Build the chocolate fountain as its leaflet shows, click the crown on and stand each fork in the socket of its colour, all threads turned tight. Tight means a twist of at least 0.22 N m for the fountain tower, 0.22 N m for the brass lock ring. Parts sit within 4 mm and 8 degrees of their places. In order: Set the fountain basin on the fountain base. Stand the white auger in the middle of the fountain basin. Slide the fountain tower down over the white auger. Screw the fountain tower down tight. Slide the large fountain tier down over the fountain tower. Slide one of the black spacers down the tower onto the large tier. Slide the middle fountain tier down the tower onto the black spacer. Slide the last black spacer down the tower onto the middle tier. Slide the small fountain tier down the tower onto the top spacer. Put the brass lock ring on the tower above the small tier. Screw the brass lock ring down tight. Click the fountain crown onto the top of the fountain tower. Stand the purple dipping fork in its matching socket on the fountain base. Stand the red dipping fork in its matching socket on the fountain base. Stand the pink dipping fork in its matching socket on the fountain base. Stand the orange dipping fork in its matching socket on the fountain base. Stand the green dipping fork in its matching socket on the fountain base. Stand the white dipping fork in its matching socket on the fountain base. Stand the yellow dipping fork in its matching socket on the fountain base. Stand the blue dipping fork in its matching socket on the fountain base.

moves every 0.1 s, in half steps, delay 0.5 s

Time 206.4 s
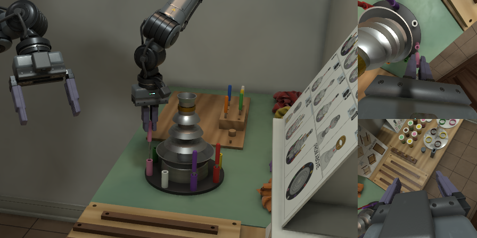C523 R442594469531577444412500452094e339555477 L486642562499600500405499468012e523539616

L500500500
hold
L500510500
L500524500
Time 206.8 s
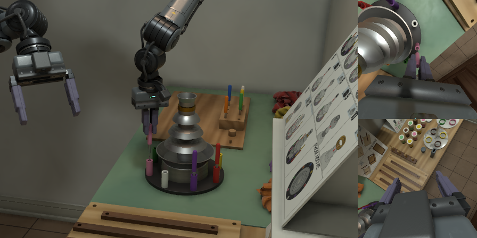C523 R442594469531577444412500452094e339555477 L486644562499600500405499468012e522540616

L500534500
L500538500
L500534500
L500524500
L500514500
hold
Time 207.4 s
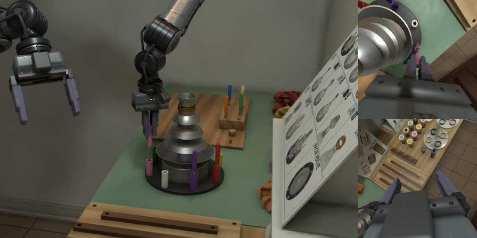C523 R442594469531577444412500452094e339555477 L486647562499600500405499468012e521542616

hold
L500500500500500500517
hold
hold
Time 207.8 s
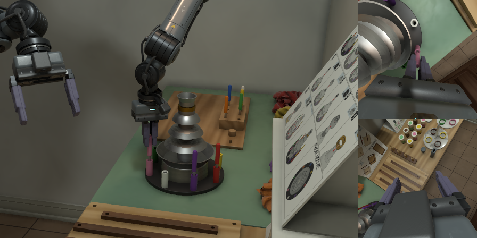C523 R442594469531577443412500452094e339555477 L486653562499600500405499468012e520545616

hold
hold
hold
hold
hold
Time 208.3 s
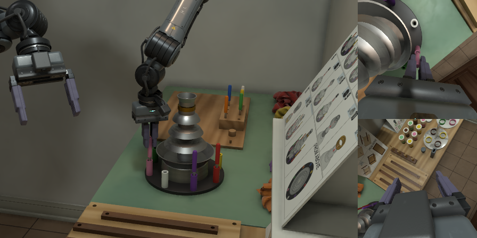C523 R442594469531577444412500452094e339555477 L486654562500600500405500468021e519545616

hold
hold
hold
hold
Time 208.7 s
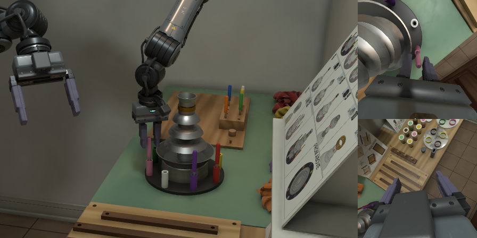C523 R442594469531577444412500452094e339555477 L487654562500600500405500468029e519545616

L500482500
L500464500
L503460501
L502464508
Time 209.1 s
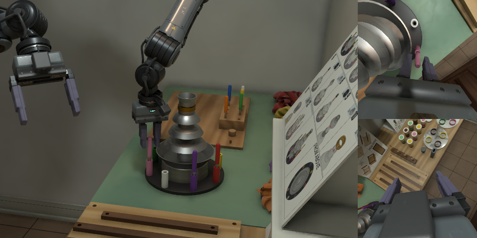C523 R442594469531577444412500452094e339555477 L487654562500600500405500468029e519545616

L505470529
L511476552
L521482581
L531486598
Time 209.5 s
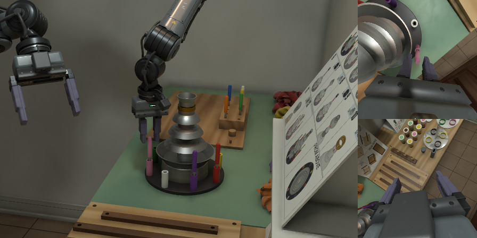C523 R442594469531577444412500452094e339555477 L487648562500600500405499468029e521542616

L540490607e515466606
L546492607
L552494606
L557496606
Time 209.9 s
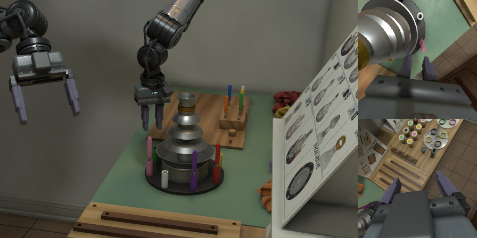C523 R442594469531577444412500452094e339555477 L488643570500600500405499468029e524539623

L561498601
L568498596
L572498592
L574500591
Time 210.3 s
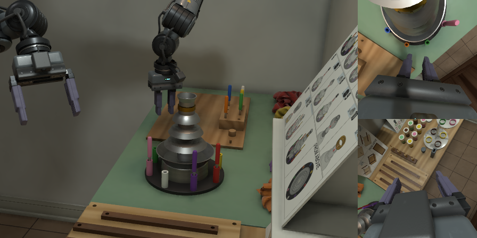C523 R442594469531577444412500452094e339555477 L499640597500600500405500468029e527530654

L578500589e468474559
L583500587e473476546
L589500580
L587500576
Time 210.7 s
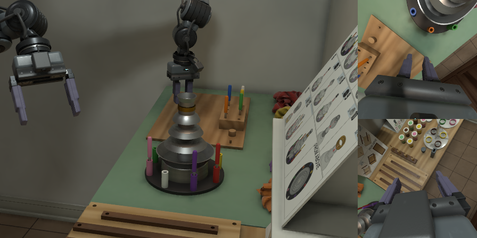C523 R442594469531577444412500452094e339555477 L514639619499600500405499468029e520523677

L582500565501500497500
L573500552
L555500536
L535500523
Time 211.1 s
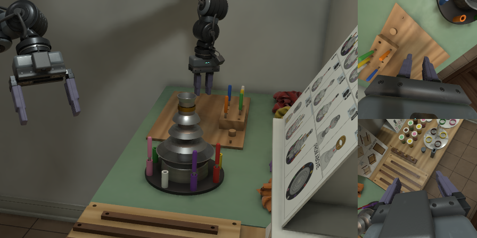C523 R442594469531577444412500452094e339555477 L533640638499600500405499468029e514518688

L516500510
L505500502
hold
hold
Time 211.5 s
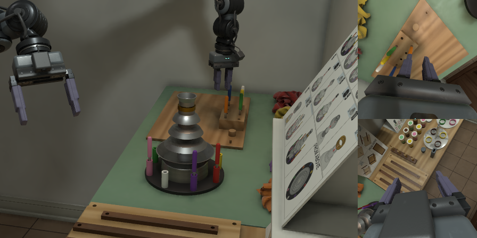C523 R442594469531577444412500452094e339555477 L548639651500600500405500468029e513518690

hold
L500520500
L502538499
L499550498
L500552500500498500500e517522470
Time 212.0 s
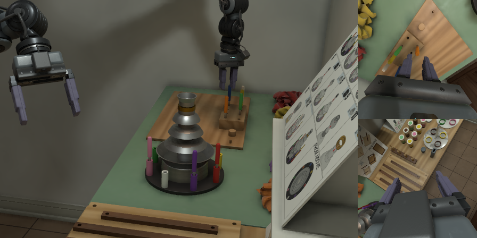C523 R442594469531577444412500452094e339555477 L551639652500600500405500468029e513518689

L500544500
L502530499
L500516500
hold
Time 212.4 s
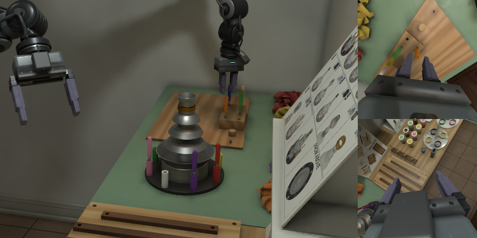C523 R442594469531577443412500452094e339555477 L551647652500600500405500468029e515521686

hold
L500498500500500500471
hold
hold
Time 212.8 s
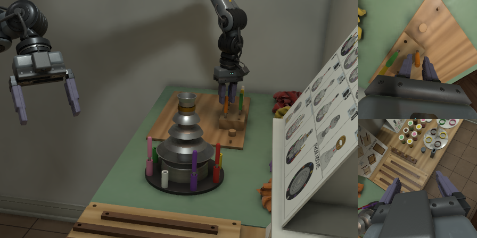C523 R442594469531577443412500452094e339555477 L551654652500600500406500467029e517524682

hold
hold
hold
hold
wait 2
